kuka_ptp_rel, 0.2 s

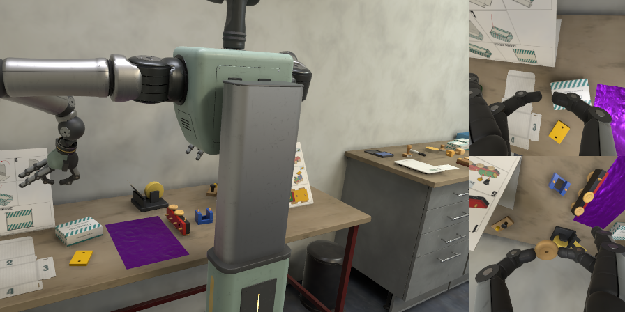R joints 102 38 -105 139 -72 -16 72, 403 -106 277, 26 15 -95, -45 89 2, 31, tips 0 -25 129, 23 78 145, 0 23 130, -23 89 140. L joints 99 86 -121 129 -60 -37 -143, 423 440 195, 38 20 -90, 7 -98 -19, 14, tips 0 17 129, 23 -103 129, 0 -15 131, -23 -103 129. Torso joints 867. Base. Camera -857 526 669, 82 -50 -28, -50 -86 7

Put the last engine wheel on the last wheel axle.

R: PTP_REL {A1 0.22, A2 -10.79, A3 -2.68, A4 0.07, A5 1.75, A6 -0.89, A7 9.14}
R: GRIP(16.2)
L: PTP_REL {A1 0.12, A2 0.11, A3 0.09, A4 0.13, A5 -0.23, A6 0.06, A7 0.09}
L: GRIP(13.3)
SET_torso({t1 -0.9})
